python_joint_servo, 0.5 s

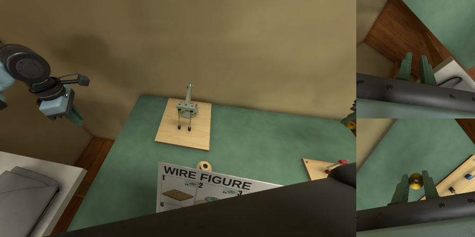R joints 115 100 -91 94 -100 75 -131, 373 -689 137, 14 -19 -97, -80 -60 0, 27. L joints 124 49 -95 97 93 -88 -33, 538 281 162, -1 0 -100, -99 -17 1, 17. Torso joints 367. Base. Head -10 52. Camera 202 -13 530, 61 -11 -79, -17 -98 0
right.servo_j([2.009, 1.746, -1.584, 1.637, -1.748, 1.314, -2.289])
right.gripper.move(0.027)
left.servo_j([2.167, 0.861, -1.665, 1.687, 1.622, -1.539, -0.579])
left.gripper.move(0.017)
torso.move(0.367)
base.move(0.000, 0.000, 0.000)
head.move(-0.174, 0.907)

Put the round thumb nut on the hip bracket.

right.servo_j([2.103, 1.619, -1.523, 1.824, -1.749, 1.501, -2.175])
right.gripper.move(0.000)
left.servo_j([2.168, 0.861, -1.664, 1.687, 1.622, -1.540, -0.580])
